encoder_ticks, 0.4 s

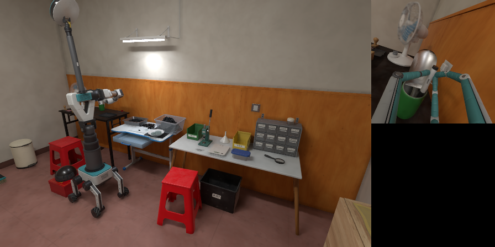R joints 78 75 -97 55 -88 -18 -77, 765 -760 357, 94 -33 -9, -34 -94 -7, 9, tips 0 -15 199, 6 8 197, -2 8 197. Torso joints 258. Base. Camera -1718 1040 933, 48 -82 -32, -86 -50 1
2937,2903,944,2671,1042,1839,1167,9,0,-15,199,6,8,197,-2,8,197,258,0,0,2048

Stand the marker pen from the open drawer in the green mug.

2897,2866,937,2617,1034,1804,1200,7,0,5,191,-9,-6,189,12,-7,189,258,0,0,2048
